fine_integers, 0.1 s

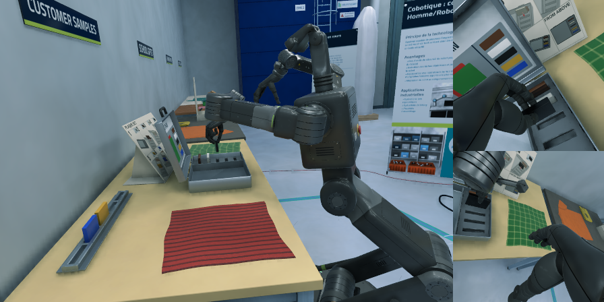R 361 -273 1093, 0 0 -100, 100 0 0, 96, tips 15 -12 123, 21 106 124, 4 106 125, -13 107 122, -28 104 102. L 557 -78 934, 5 -7 -100, -85 -53 0, 7, tips 15 -35 124, 24 -58 125, 6 -56 125, -10 -43 56, -22 -42 51. Base. Camera -142 1075 1245, 47 -84 -26, -88 -47 -7
36087,-27314,109337,-22212,-22179,-23,9600,1497,-1203,12307,2110,10564,12424,395,10633,12532,-1254,10668,12163,-2815,10436,10223,55736,-7766,93377,27081,-15072,1176,715,1546,-3488,12443,2401,-5780,12525,595,-5625,12513,-988,-4313,5617,-2187,-4185,5075,0,0,0

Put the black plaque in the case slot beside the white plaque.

36073,-27231,109317,-22218,-22192,-15,9600,1492,-1200,12307,2112,10562,12425,393,10631,12533,-1256,10666,12164,-2816,10434,10224,56053,-8650,93052,27086,-15074,1155,0,1631,-4904,12023,2221,-5254,12363,546,-4779,12079,-998,-4335,5613,-2152,-4188,5064,-3,4,0
